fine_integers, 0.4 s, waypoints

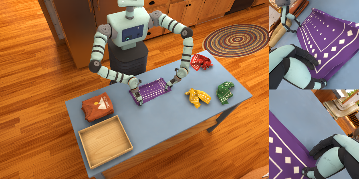R 548 -147 853, 0 0 -100, 100 10 0, 28, tips 12 19 105, 18 60 105, 4 60 105. L 526 145 853, 0 -1 -100, -9 100 -1, 32, tips 12 -17 104, 18 -62 105, 3 -62 105. Base. Camera 1184 -519 2098, -50 26 -82, 42 91 3
54812,-14670,85299,-21062,-23277,20,2840,1245,1886,10454,1773,5959,10524,355,6012,10498,52550,14476,85270,-1436,31364,-154,3202,1246,-1708,10444,1765,-6168,10506,320,-6172,10498,0,0,0

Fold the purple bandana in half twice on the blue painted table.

55275,-14481,85136,-22111,-22350,24,841,1402,3649,9964,1724,4741,10228,357,5301,10349,52408,14480,85040,370,31374,-55,3255,1262,-1731,10447,1765,-6166,10603,365,-6211,10593,1,-10,-1
